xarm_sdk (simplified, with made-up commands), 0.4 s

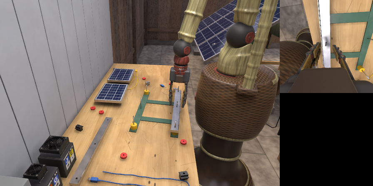R 274 227 59, 0 0 -100, 99 15 0, 47. Base. Camera 136 1117 584, 32 -82 -47, -93 -36 -1
arm.set_servo_cartesian([274.2, 226.8, 58.8, 179.9, -0.1, 98.8])
arm.set_gripper_position(303)
base.move(0.0, 0.0, 0.0)

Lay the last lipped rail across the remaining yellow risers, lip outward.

arm.set_servo_cartesian([300.9, 268.1, 107.5, 179.7, 0.1, 99.2])
arm.set_gripper_position(318)
base.move(0.2, 0.2, 0.0)
